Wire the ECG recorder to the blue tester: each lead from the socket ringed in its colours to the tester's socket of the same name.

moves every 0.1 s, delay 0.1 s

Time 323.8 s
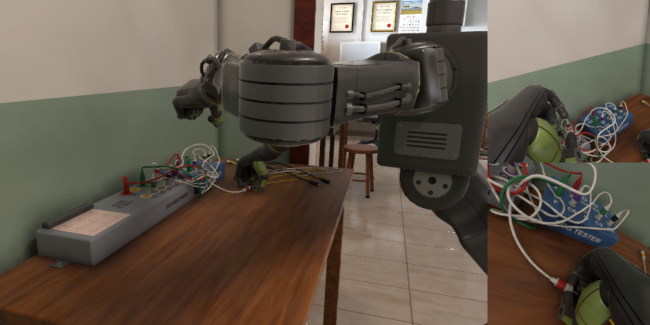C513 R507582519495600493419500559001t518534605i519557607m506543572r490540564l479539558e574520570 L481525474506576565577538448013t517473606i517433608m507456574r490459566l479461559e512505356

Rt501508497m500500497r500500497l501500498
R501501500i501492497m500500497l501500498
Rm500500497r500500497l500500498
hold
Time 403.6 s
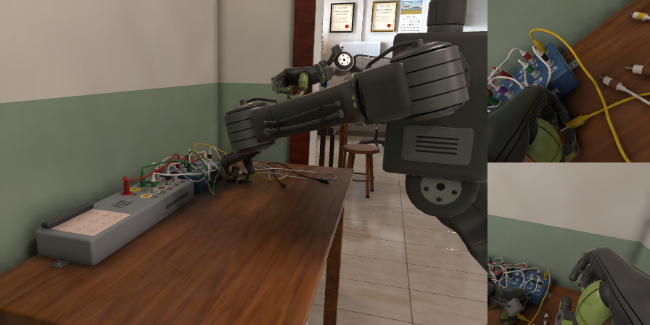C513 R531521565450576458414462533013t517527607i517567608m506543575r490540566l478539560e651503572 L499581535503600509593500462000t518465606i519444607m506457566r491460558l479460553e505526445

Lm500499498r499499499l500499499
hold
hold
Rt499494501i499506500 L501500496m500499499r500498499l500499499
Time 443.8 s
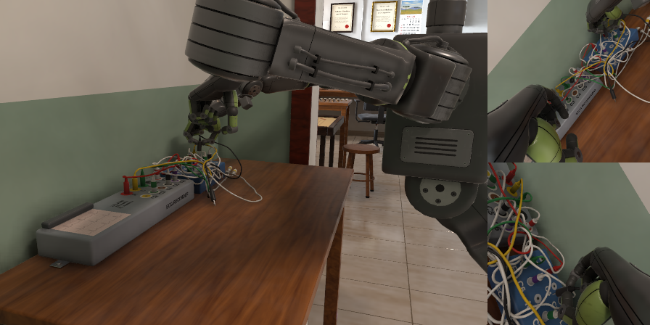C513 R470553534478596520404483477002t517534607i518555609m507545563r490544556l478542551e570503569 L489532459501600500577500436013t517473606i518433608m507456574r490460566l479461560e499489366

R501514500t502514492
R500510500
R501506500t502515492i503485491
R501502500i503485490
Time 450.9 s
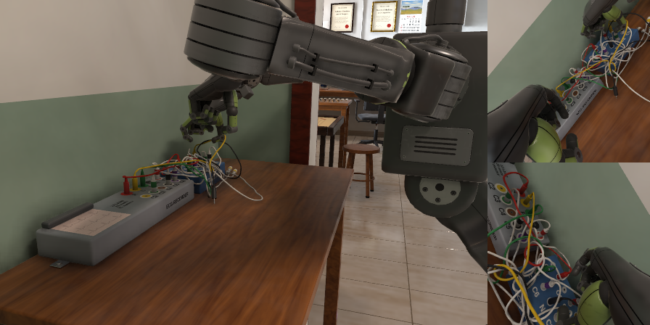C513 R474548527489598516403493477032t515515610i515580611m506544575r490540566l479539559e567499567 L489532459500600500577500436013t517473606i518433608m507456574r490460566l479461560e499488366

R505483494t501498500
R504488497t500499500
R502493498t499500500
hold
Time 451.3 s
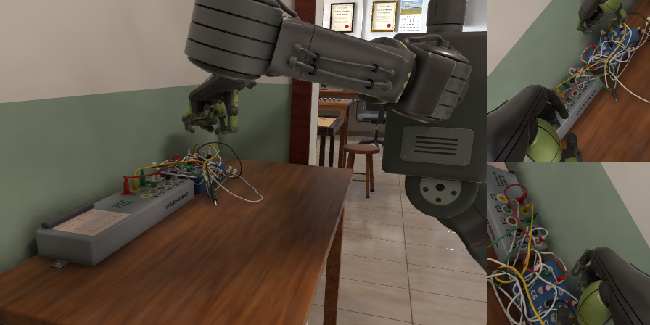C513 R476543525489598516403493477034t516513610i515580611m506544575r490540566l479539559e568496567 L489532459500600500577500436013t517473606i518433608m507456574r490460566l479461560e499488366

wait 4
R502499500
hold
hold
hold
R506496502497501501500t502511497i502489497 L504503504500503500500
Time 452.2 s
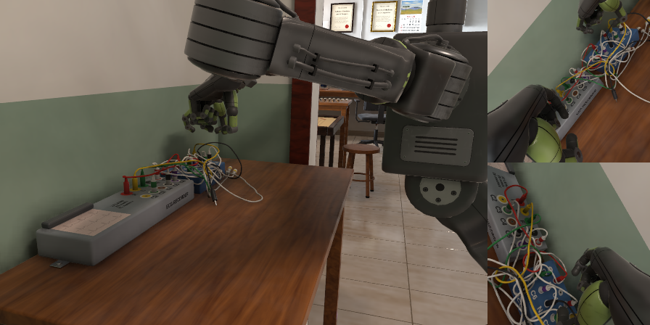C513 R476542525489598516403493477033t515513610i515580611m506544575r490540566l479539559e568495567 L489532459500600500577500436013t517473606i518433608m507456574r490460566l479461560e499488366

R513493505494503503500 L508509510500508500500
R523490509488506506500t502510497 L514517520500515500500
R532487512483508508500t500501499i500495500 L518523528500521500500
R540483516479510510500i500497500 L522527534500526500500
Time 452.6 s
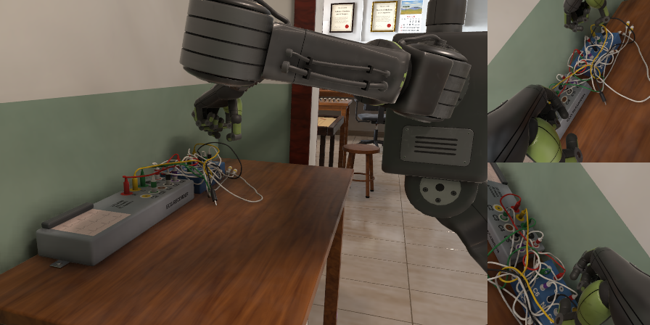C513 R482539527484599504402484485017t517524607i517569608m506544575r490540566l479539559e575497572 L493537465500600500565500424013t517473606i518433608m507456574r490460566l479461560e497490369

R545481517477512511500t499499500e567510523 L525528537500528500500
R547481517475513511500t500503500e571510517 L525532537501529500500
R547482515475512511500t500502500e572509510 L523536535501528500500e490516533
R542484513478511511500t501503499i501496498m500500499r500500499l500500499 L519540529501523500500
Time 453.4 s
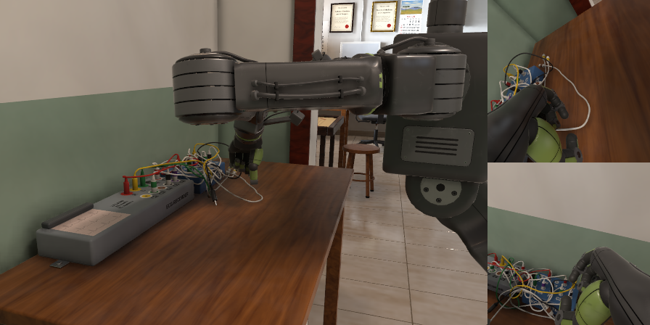C513 R514526537451577459413462531011t518528606i518564607m506544574r490540566l479539559e627504581 L508567489500600499506499400013t517473606i518433608m507456574r490460566l479461560e489506392

L501513499
hold
R500499499
L500499499
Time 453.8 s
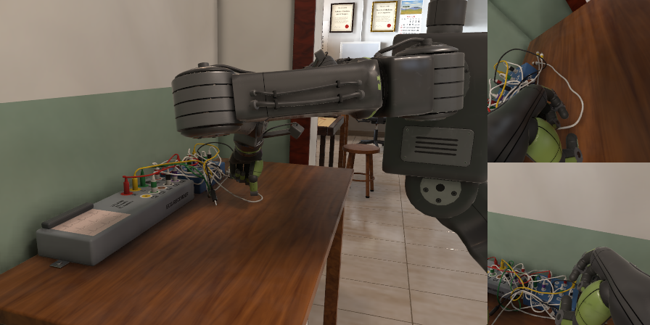C513 R515525537450576458414462533013t517527606i517567608m506544575r490540566l478539560e630504580 L509573489500600500505500400013t517473606i518433608m507456574r490460566l479461560e489510393

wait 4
R500499498 L500498498
hold
hold
hold
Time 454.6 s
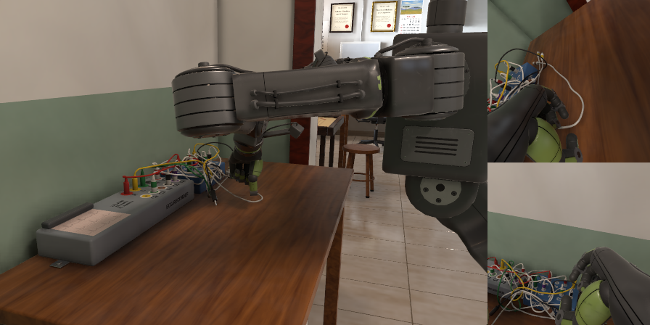C513 R514525537450576458414462533013t517527606i517567608m506544575r490540566l478539560e629504580 L508572489500600500505500400013t517473606i518433608m507456574r490460566l479461560e489510392

L500502501
L499506504
L499509507
L499511509500501501500
L499512507
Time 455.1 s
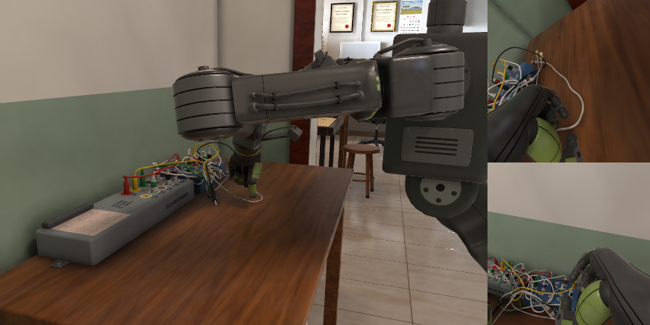C513 R514525537450576458414462533013t517527606i517567608m506544575r490540566l478539560e629504580 L508575491501600500506500400013t517473606i518433608m507456574r490460566l479461560e489512394

L499512503
L500509500
L500506499
Le500499502
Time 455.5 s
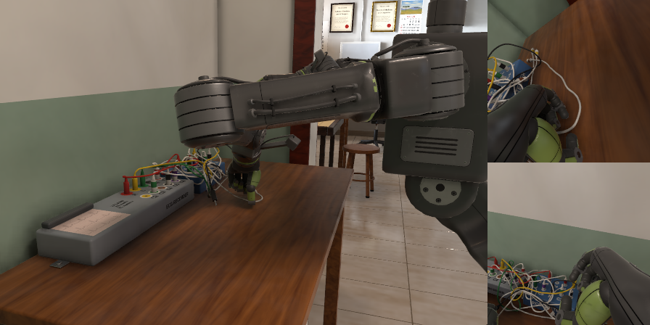C513 R514525537450576458414462533013t517527606i517567608m506544575r490540566l478539560e629504580 L507580494500600500505500400013t517473606i518433608m507456574r490460566l479461560e490515397

hold
R500499499 L501500499
Li499500500
hold
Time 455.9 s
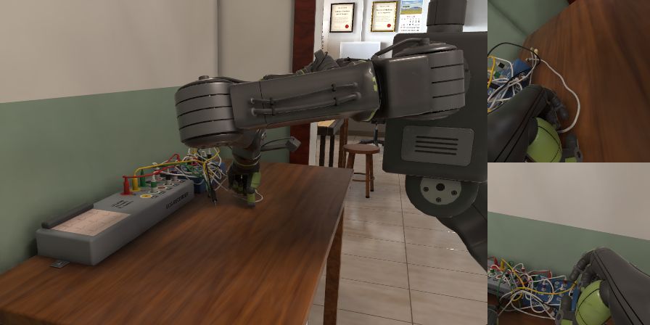C513 R514525537450576458414462533013t517527606i517567608m506544575r490540566l478539560e629504580 L507581494500600500505500400013t517473606i518434607m507456574r490460566l479461560e489514397

Li499500501
L500500499
L500501499
hold
Li499499501
Lt500495500i500504501
hold
Li500505501
Lt500497500i501505500
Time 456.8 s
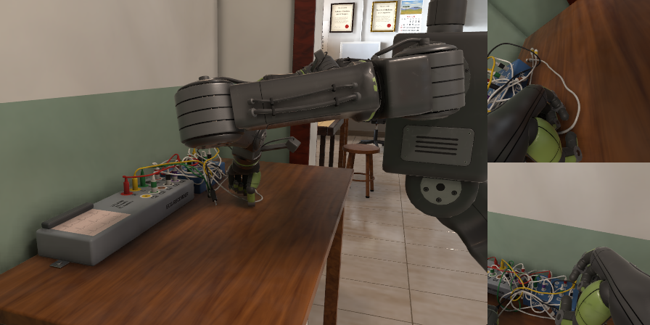C513 R514525537450576458414462533013t517527606i517567608m506544575r490540566l478539560e629504580 L507581494500600500505500400008t517470607i518437608m507456574r490460566l479461560e489515397

Li501505500
Lt500498500i501505500
L501500498t500498500i500504501
Lt500497500i500504501
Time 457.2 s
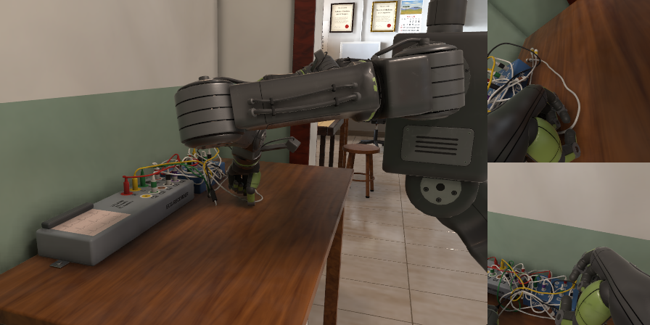C513 R514525537450576458414462533013t517527606i517567608m506544575r490540566l478539560e629504580 L507581494500600500505500400002t517467607i519442607m507456574r490460566l479461560e489515397

L500501498t500497500i500504501
Lt500497500i500505500
Lt500497500i501505500
L500501498t500497500i501504499
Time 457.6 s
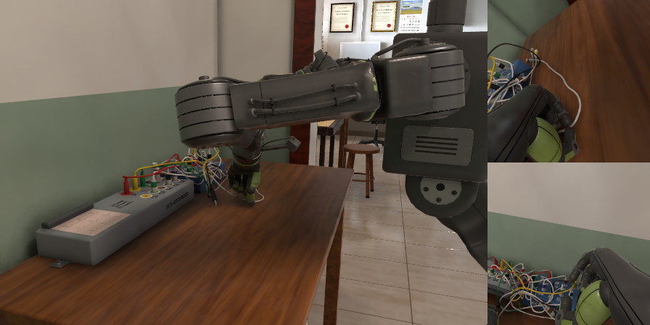C513 R514525537450576458414462533013t517527606i517567608m506544575r490540566l478539560e629504580 L507581494500600500505500400000t517463607i519447608m507456574r490460566l479461560e489514397

Lt500495500i501505499
Lt500495499
L501501498t500498499i500502499
Lt501494496i501506496m500500499r500500498l500499498
L500501498t501490494i502509494m500500497r500500497l501500497
L500500498t501489493i502510493l501500497
L500500498m500500497r500500497l501499497
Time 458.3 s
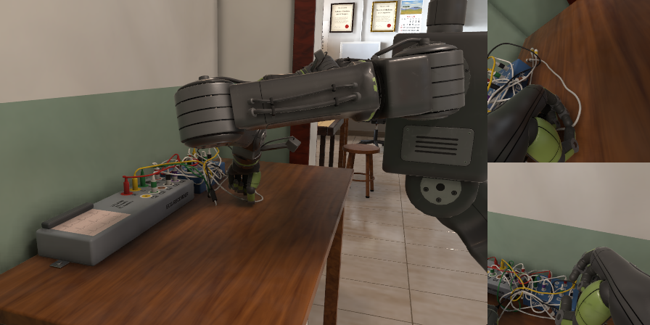C513 R514525537450576458414462533013t517527606i517567608m506544575r490540566l478539560e629504580 L507581494500600500505500400000t518462607i519449608m507456573r490460564l479461558e489514397

Lm500500497r500500497l501500497
Lm500500497r500500497l500500498
L501501499m500500497r500500497l500500498
Lm500500497l500500498
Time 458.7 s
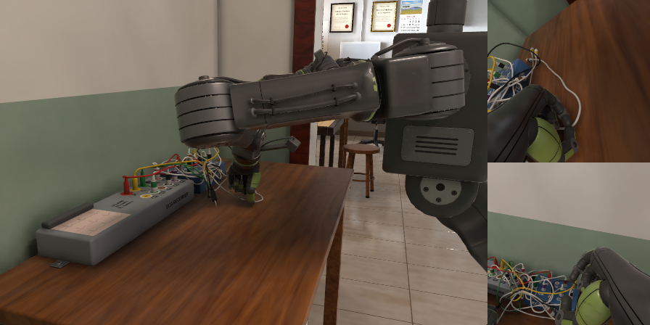C513 R514525537450576458414462533013t517527606i517567608m506544575r490540566l478539560e629504580 L507581494500600500505500400000t518462607i519449608m507456569r491460561l479461555e489514397

Lm500500497r500499497l500499498
Lm500500497l500499498
Lm500500497
Lm500499498r499499499l500499499
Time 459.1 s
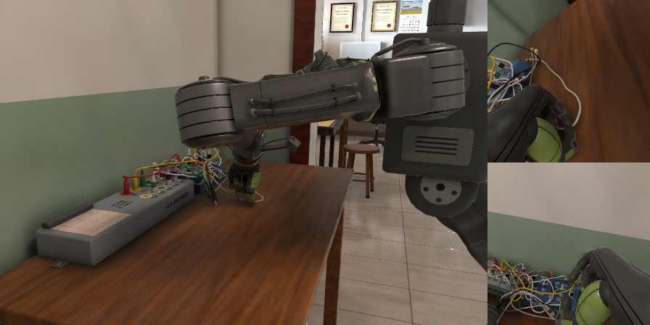C513 R514525537450576458414462533013t517527606i517567608m506544575r490540566l478539560e629504580 L507581494500600500505500400000t518462607i519449607m507456565r491459557l479460552e490515397

L500499499
L500498498r499499499l500499499
L500497496r500498499
L501494494
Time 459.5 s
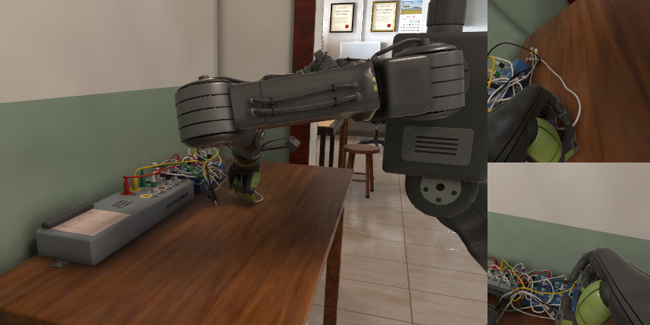C513 R514525537450576458414462533013t517527606i517567608m506544575r490540566l478539560e629504580 L507581493500600500505500400000t518462607i519449608m507455563r490458556l478458551e489514397

L500492491500501500500
L500490487500502500500
L500490483500503500500
L501492479500503500500
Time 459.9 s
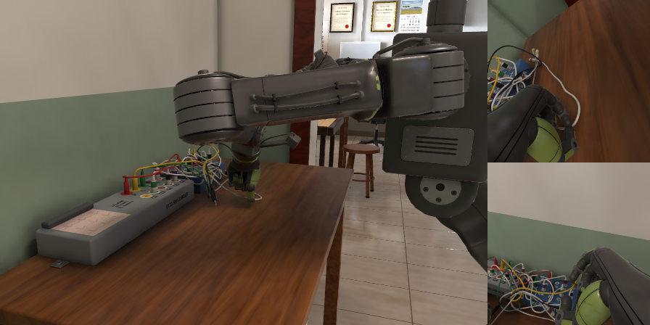C513 R514525537450576458414462533013t517527606i517567608m506544575r490540566l478539560e629504580 L507577489500600500503500400000t518462607i519449608m507455563r490457556l478458551e490512394

L502494476500503500500
L502495475500503500500
L501495475500503500500
L501495474500503499500
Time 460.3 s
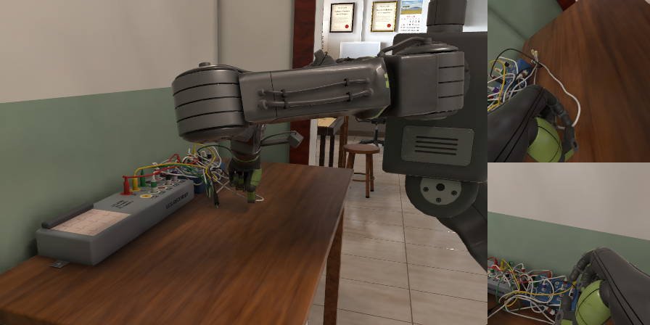C513 R514525537450576458414462533013t517527606i517567608m506544575r490540566l478539560e629504580 L508575479499600500498500400000t518462607i519449608m507455563r490457556l478458551e491510384

L502495474500503499500
L502495474500503500500e508491476
L502495475500503500500
L502496478500502500500
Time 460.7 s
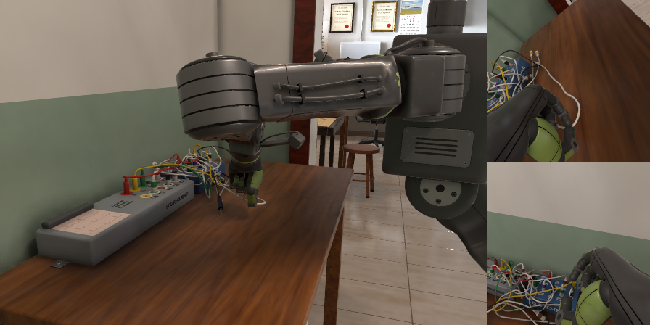C513 R514526537450576458414462533013t517527606i517567608m506544575r490540566l478539560e629504580 L508574469500600500494500400000t518462607i519449608m507455563r490457556l478458551e494507373

L502496481500502500500
L501497486
L500498491500501500500
hold
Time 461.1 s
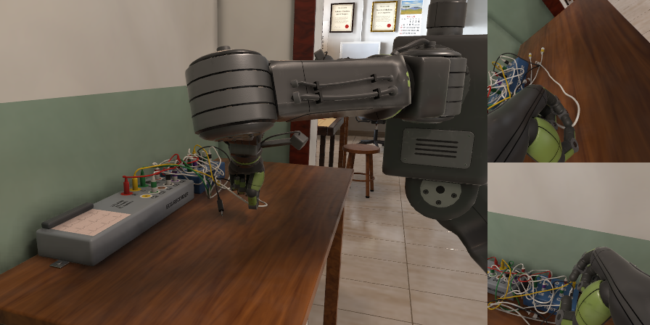C513 R514525537450576458414462533013t517527606i517567608m506544575r490540566l478539560e629505580 L508572462499600500492500400000t518462607i519449608m507455563r490457556l478458551e498506365

L501499498
hold
hold
hold
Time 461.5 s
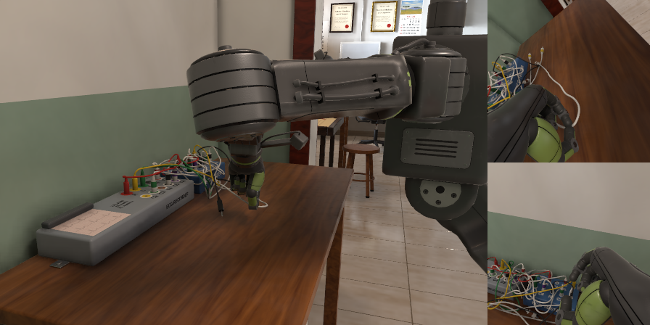C513 R514525537450576458414462533013t517527606i517567608m506544575r490540566l478539560e629505580 L508572461500600500491500400000t518462607i519449608m507455563r490457556l478458551e499506364

hold
hold
hold
hold
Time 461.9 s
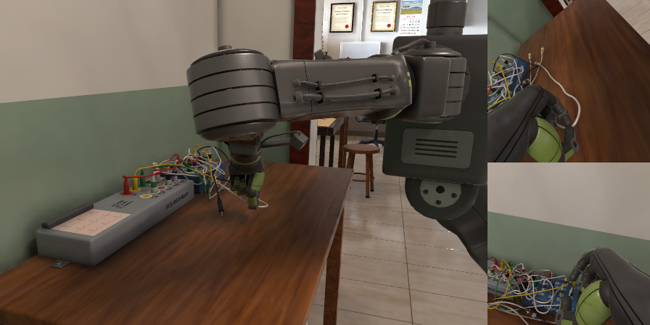C513 R514525537450576458414462533013t517527606i517567608m506544575r490540566l478539560e629505580 L508572461500600500491500400000t518462607i519449608m507455563r490457556l478458551e499506364

hold
hold
hold
hold
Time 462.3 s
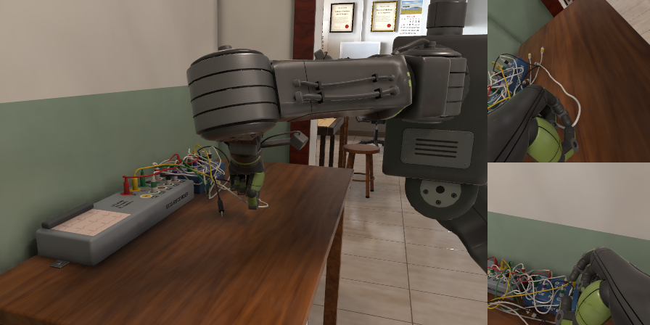C513 R514525537450576458414462533013t517527606i517567608m506544575r490540566l478539560e629505580 L508572461500600500491500400000t518462607i519449608m507455563r490457556l478458551e499506364

L501500499
L501500498
L501500496
L502500494500501500500
L502501494
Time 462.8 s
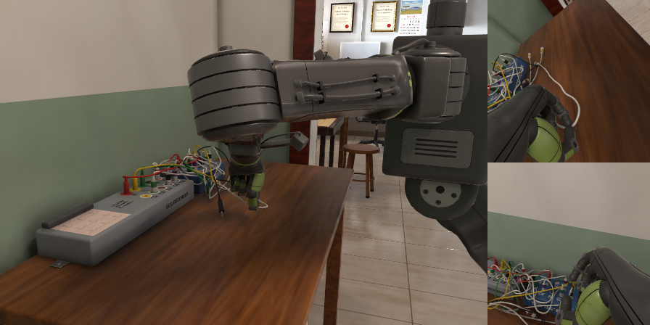C513 R514525537450576458414462533013t517527606i517567608m506544575r490540566l478539560e629505580 L508573460500600500491500400000t518462607i519449608m507455563r490457556l478458551e499506363

L502501494
L502501493
L502501493
L502501493500501500500
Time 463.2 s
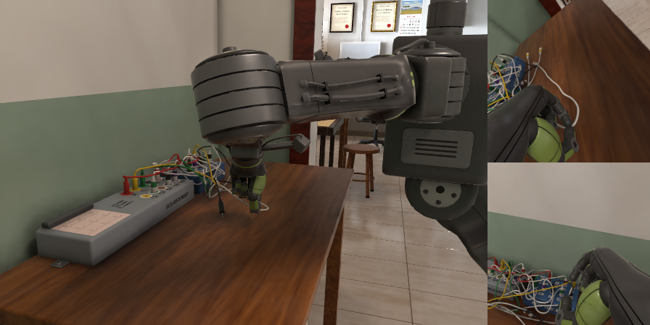C513 R514525537450576458414462533013t517527606i517567608m506544575r490540566l478539560e629505580 L509573458500600500490500400000t518462607i519449608m507455563r490457556l478458551e500506361

L502500494
L502500494
L502501494
L502501493500501500500
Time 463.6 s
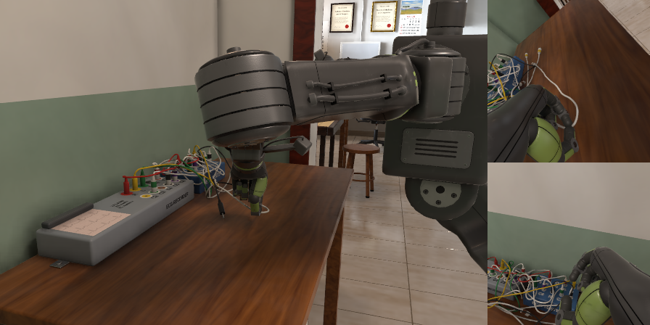C513 R514525537450576458414462533013t517527606i517567608m506544575r490540566l478539560e629505580 L510574456500600500489500401000t518462607i519449608m507455563r490457556l478458551e502506359

L502501493
L502501494
L502501494500501500500
L502500494
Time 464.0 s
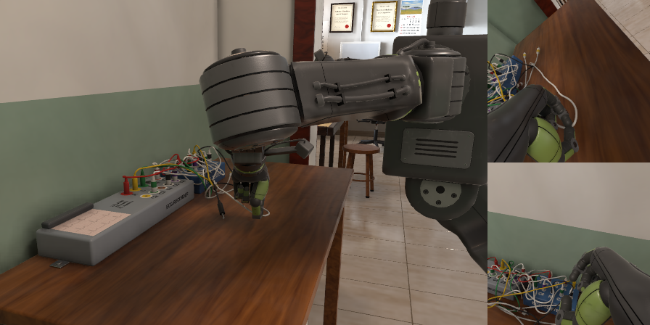C513 R514525537450576458414462533013t517527606i517567608m506544575r490540566l478539560e629505580 L510574453500600500488500401000t518462607i519449608m507455563r490457556l478458551e503506357

L502500494
L502501494
L502501493500501500500
L502501493
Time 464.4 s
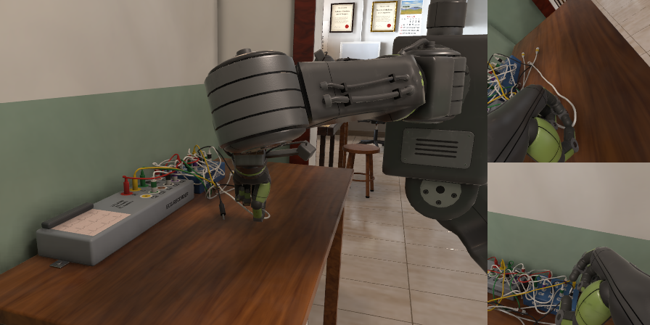C513 R514525537450576458414462533013t517527606i517567608m506544575r490540566l478539560e629505580 L511575451500600500488500401000t518462607i519449608m507455563r490457556l478458551e505507355

L502501494
L502501494
L502501494500501500500
L502501494
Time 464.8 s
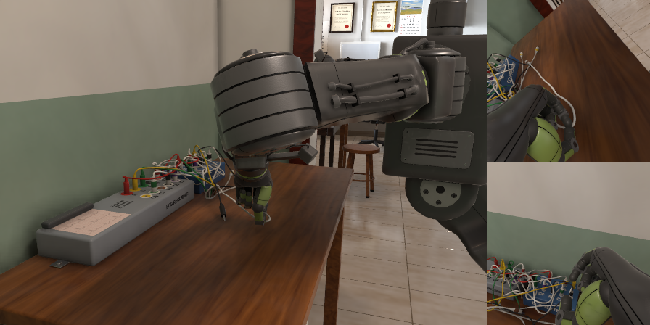C513 R514525537450576458414462533013t517527606i517567608m506544575r490540566l478539560e629505580 L512576448500600500487500401000t518462607i519449608m507455563r490457556l478458551e506507352

L502500494
L501500494
L501501494500501500500
L502501494
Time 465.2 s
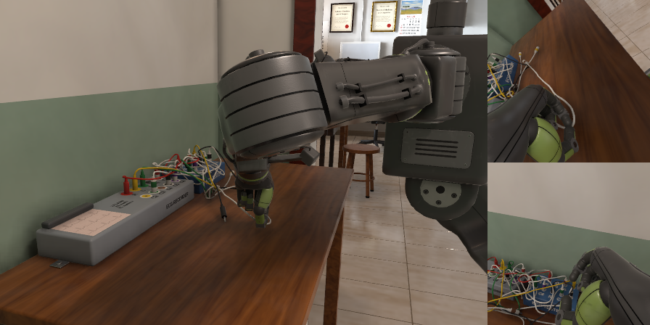C513 R514525537450576458414462533013t517527606i517567608m506544575r490540566l478539560e629505580 L512576446500600500486500401000t518462607i519449608m507455563r490457556l478458551e508507350

L502501494
L502501494
L502501494500501500500
L502500494
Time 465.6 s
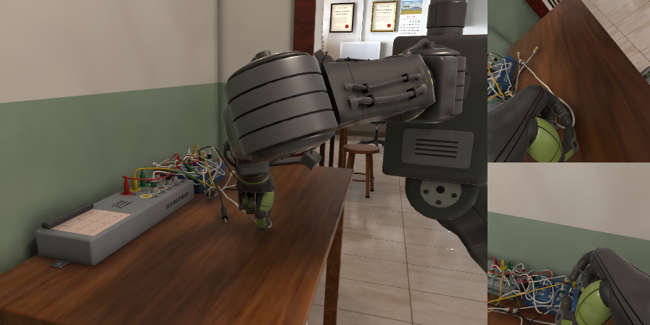C513 R514525537450576458414462533013t517527606i517567608m506544575r490540566l478539560e629505580 L513577444500600500485500401000t518462607i519449608m507455563r490457556l478458551e510507348

L502501493
L502501494
L501500495
L501500497500501500500
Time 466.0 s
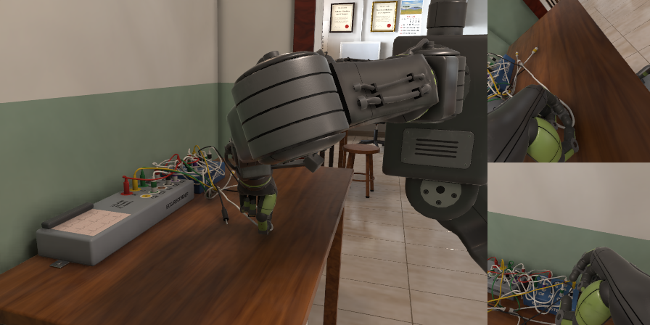C513 R514525537450576458414462533013t517527606i517567608m506544575r490540566l478539560e629505580 L513578442500600500484500401000t518462607i519449608m507455563r490457556l478458551e512507346

hold
L500500499
hold
hold
